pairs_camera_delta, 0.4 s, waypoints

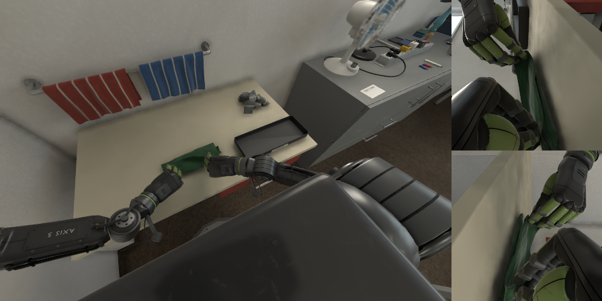R -58 49 595, -43 -24 87, -89 26 -37, 0, tips 14 35 123, 22 46 124, 4 46 125, -13 47 121, -28 49 109. L -199 90 569, -24 -32 92, -89 45 -8, 0, tips 15 -40 125, 20 -52 126, 4 -48 126, -12 -47 122, -27 -49 109. Base. Head -26 57. Camera 1349, 0 -54 -84

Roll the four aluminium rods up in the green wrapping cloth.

R: position x=+2 y=+1 z=+0 grip=+30 thumb thumb_x=+1 thumb_y=-12 thumb_z=+1 index index_x=-1 index_y=+22 index_z=+1 middle middle_x=+0 middle_y=+26 middle_z=+1 ring ring_x=-1 ring_y=+18 ring_z=+1 little little_x=-1 little_y=+22 little_z=+0 | L: position x=+0 y=+3 z=-1 grip=+30 thumb thumb_x=+0 thumb_y=+18 thumb_z=+0 index index_x=+1 index_y=-19 index_z=-1 middle middle_x=-1 middle_y=-21 middle_z=+0 ring ring_x=+0 ring_y=-21 ring_z=+1 little little_x=-1 little_y=-21 little_z=+0 | base forward=+0 left=+0 turn_left=+0.0
